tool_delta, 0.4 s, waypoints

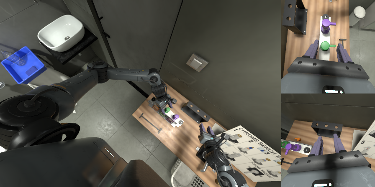R 405 698 10, 27 67 69, 93 0 -36, 36. L 184 733 129, 40 79 -46, -75 0 -66, 60. Base. Camera 1814, 0 95 32, 100 0 0

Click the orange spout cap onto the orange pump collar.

R500500500 L502493471503494485500 B500500500
